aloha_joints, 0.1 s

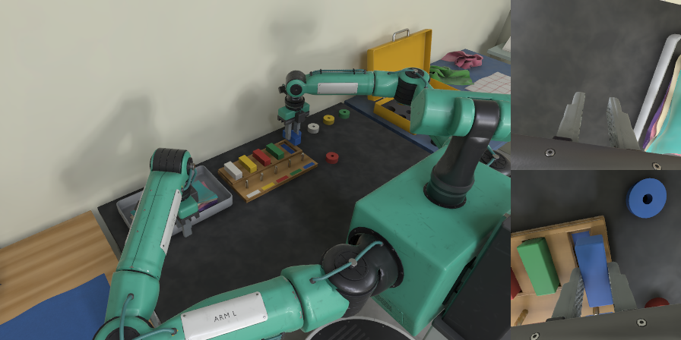R joints 97 30 -97 80 96 -87 50, 686 -168 931, 0 0 -100, -2 -100 0, 27. L joints 97 76 -80 119 -81 103 -46, 460 400 1015, 1 0 -100, 100 0 1, 26. Torso joints 556. Base. Camera -149 629 1748, 60 -45 -65, -60 -80 0
[1.695, 1.334, -1.397, 2.079, -1.405, 1.802, -0.809, 0.24, 1.689, 0.527, -1.694, 1.391, 1.676, -1.523, 0.877, 0.25, 0.556, 0.000, 0.000, 0.000]

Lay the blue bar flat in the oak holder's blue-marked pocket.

[1.702, 1.332, -1.393, 2.076, -1.399, 1.810, -0.808, 0.24, 1.694, 0.496, -1.731, 1.379, 1.689, -1.487, 0.891, 0.20, 0.552, 0.000, 0.000, 0.000]
